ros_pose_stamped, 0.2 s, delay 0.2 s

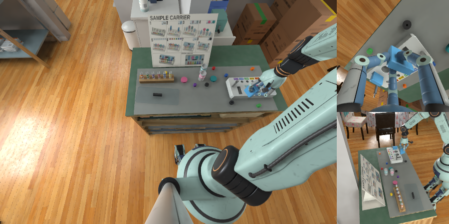R 337 -285 961, 0 -1 -100, 96 27 0, 18, tips 0 -15 146, 15 8 145, -15 8 146. Base. Camera 28 208 1493, 36 -2 -93, -4 -100 0
pose: {position: {x: 0.3371, y: -0.2852, z: 0.9606}, orientation: {x: 0.605, y: 0.796, z: -0.004, w: 0.001}}
gripper: {position: 0.0175}
thumb: {thumb_x: 0.0000, thumb_y: -0.0154, thumb_z: 0.1456}
index: {index_x: 0.0154, index_y: 0.0082, index_z: 0.1455}
middle: {middle_x: -0.0153, middle_y: 0.0084, middle_z: 0.1457}
base: {forward: 0.0000, left: 0.0000, turn_left: 0.000}

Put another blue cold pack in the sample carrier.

pose: {position: {x: 0.3842, y: -0.2708, z: 0.9399}, orientation: {x: 0.704, y: 0.710, z: -0.003, w: -0.001}}
gripper: {position: 0.0025}
thumb: {thumb_x: 0.0000, thumb_y: -0.0054, thumb_z: 0.1411}
index: {index_x: 0.0005, index_y: 0.0004, index_z: 0.1377}
middle: {middle_x: 0.0002, middle_y: 0.0004, middle_z: 0.1369}
base: {forward: -0.0002, left: 0.0001, turn_left: 0.000}
